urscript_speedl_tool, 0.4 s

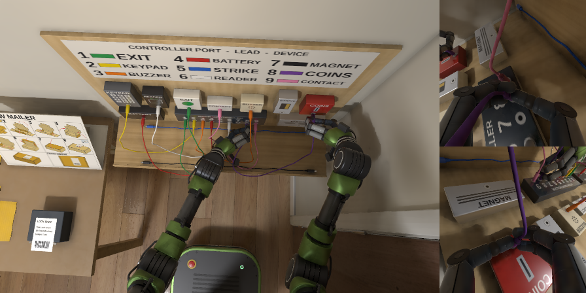R 279 1012 315, -52 53 67, -84 -44 -30, 0, tips 0 -7 126, 12 8 130, -12 12 131. L 84 1148 328, 76 3 65, -37 84 40, 0, tips 0 5 126, 12 -4 128, -12 -13 131. Base. Camera 1268, -2 98 22, 100 2 0

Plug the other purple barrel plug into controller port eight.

speedl(in_tool([-0.008, -0.005, 0.011, 0.00, 0.00, 0.00]), a=5) # right
rq_move(255) # right
set_thumb([0.000, 0.000, 0.000]) # right
set_index([0.000, 0.000, 0.000]) # right
set_middle([0.000, 0.000, 0.000]) # right
speedl(in_tool([-0.010, 0.005, 0.005, 0.00, 0.00, 0.00]), a=5) # left
rq_move(255) # left
set_thumb([0.000, 0.000, 0.000]) # left
set_index([0.000, 0.000, 0.000]) # left
set_middle([0.000, 0.000, 0.000]) # left
set_base([0.000, 0.000, 0.000])
